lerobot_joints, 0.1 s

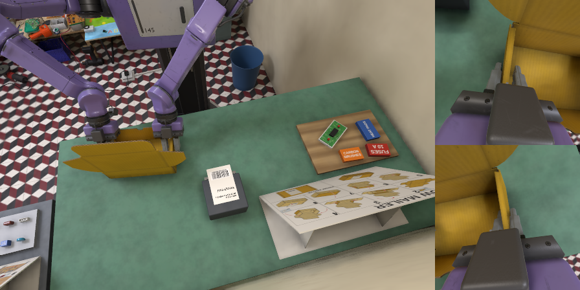R joints 128 45 27 127 -123 -50 114, 502 -224 32, 58 1 -82, 1 -100 0, 14. L joints 125 -7 39 106 -94 -48 132, 503 -9 28, 56 -1 -83, -1 -100 0, 28. Torso joints 698. Camera 873 140 779, -46 1 -89, 6 100 -2
{"right_j1.pos": 127.6, "right_j2.pos": 45.4, "right_j3.pos": 26.7, "right_j4.pos": 126.7, "right_j5.pos": -123.3, "right_j6.pos": -50.3, "right_j7.pos": 114.1, "right_grip.pos": 14, "left_j1.pos": 125.3, "left_j2.pos": -7.3, "left_j3.pos": 39.5, "left_j4.pos": 105.9, "left_j5.pos": -94.4, "left_j6.pos": -47.8, "left_j7.pos": 132.4, "left_grip.pos": 30, "t1.pos": 698.1}

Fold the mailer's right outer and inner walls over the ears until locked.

{"right_j1.pos": 123.5, "right_j2.pos": 45.1, "right_j3.pos": 27.1, "right_j4.pos": 124.5, "right_j5.pos": -126.9, "right_j6.pos": -49.9, "right_j7.pos": 116.3, "right_grip.pos": 10, "left_j1.pos": 124.4, "left_j2.pos": -8.2, "left_j3.pos": 39.0, "left_j4.pos": 105.1, "left_j5.pos": -95.7, "left_j6.pos": -48.1, "left_j7.pos": 133.8, "left_grip.pos": 29, "t1.pos": 696.6}
